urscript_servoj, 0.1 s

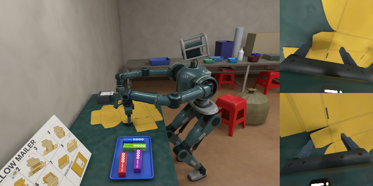R joints 88 25 -80 58 -86 89 -146, 604 -154 48, 1 22 -97, 2 97 22, 92. L joints 89 22 -82 53 -85 89 -149, 610 141 46, -1 -22 -97, -1 -97 22, 92. Torso joints 251. Base. Camera 765 1159 672, -22 -89 -39, -97 26 -4
servoj([1.5344, 0.4374, -1.4005, 1.0067, -1.4977, 1.5529, -2.5483]) # right
rq_move(41) # right
servoj([1.5460, 0.3762, -1.4242, 0.9250, -1.4776, 1.5555, -2.6011]) # left
rq_move(41) # left
set_torso([0.251])
set_base([0.000, 0.000, 0.0000])

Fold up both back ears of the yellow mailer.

servoj([1.5011, 0.4697, -1.3028, 1.0125, -1.3820, 1.5103, -2.5952]) # right
rq_move(65) # right
servoj([1.5168, 0.4073, -1.3269, 0.9353, -1.3684, 1.5139, -2.6340]) # left
rq_move(64) # left
set_base([0.000, 0.000, -0.0001])
